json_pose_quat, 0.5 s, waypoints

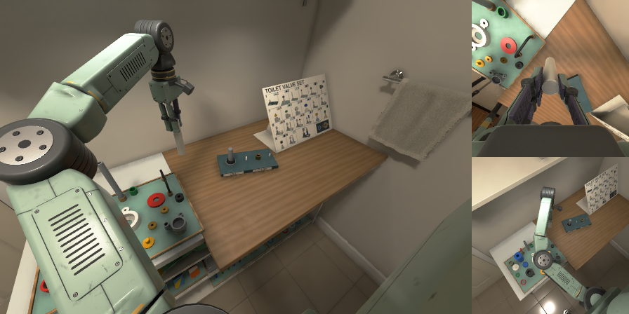R 792 -150 1036, 0 1 -100, 67 -74 0, 26. Base. Camera 228 -44 1342, 65 -40 -64, -52 -85 0
{"arm": {"position": [0.792, -0.150, 1.036], "rotation": [0.003, -0.933, -0.361, -0.004], "gripper": 0.026}, "base": [0.000, 0.000, 0.000]}

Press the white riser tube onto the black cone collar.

{"arm": {"position": [0.737, -0.328, 1.039], "rotation": [0.001, -0.933, -0.360, -0.002], "gripper": 0.015}}
